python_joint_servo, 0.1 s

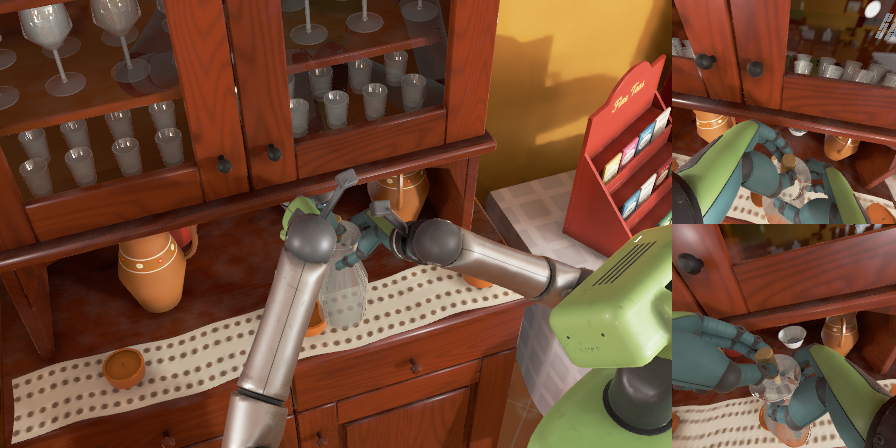R joints 50 17 -44 110 10 -90 105, 624 -28 223, 46 56 -69, 76 -64 -1, 46, tips 14 15 125, 20 74 126, 5 78 126, -12 75 122, -27 69 110. L joints 68 23 -50 97 49 -73 78, 634 -17 286, 7 -65 -76, -99 -11 0, 17, tips 15 -30 124, 24 -62 125, 6 -62 126, -10 -43 56, -22 -42 51. Camera -146 556 1249, 57 -42 -71, -62 -78 -4
right.servo_j([0.868, 0.300, -0.766, 1.915, 0.176, -1.579, 1.837])
right.gripper.move(0.046)
right.move_thumb(0.014, 0.015, 0.125)
right.move_index(0.020, 0.074, 0.126)
right.move_middle(0.005, 0.078, 0.126)
right.move_ring(-0.012, 0.075, 0.122)
right.move_little(-0.027, 0.069, 0.110)
left.servo_j([1.192, 0.404, -0.867, 1.687, 0.861, -1.273, 1.360])
left.gripper.move(0.017)
left.move_thumb(0.015, -0.030, 0.124)
left.move_index(0.024, -0.062, 0.125)
left.move_middle(0.006, -0.062, 0.126)
left.move_ring(-0.010, -0.043, 0.056)
left.move_little(-0.022, -0.042, 0.051)

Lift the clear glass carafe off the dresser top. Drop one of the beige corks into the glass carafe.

right.servo_j([0.869, 0.300, -0.765, 1.917, 0.177, -1.581, 1.836])
right.gripper.move(0.031)
right.move_thumb(0.017, 0.061, 0.108)
right.move_index(0.020, 0.048, 0.118)
right.move_middle(0.005, 0.059, 0.121)
right.move_ring(-0.012, 0.070, 0.121)
left.servo_j([1.188, 0.404, -0.868, 1.688, 0.857, -1.270, 1.361])
left.gripper.move(0.003)
left.move_thumb(0.016, -0.042, 0.121)
left.move_index(0.023, -0.057, 0.123)
left.move_middle(0.006, -0.054, 0.122)
left.move_ring(-0.011, -0.044, 0.055)
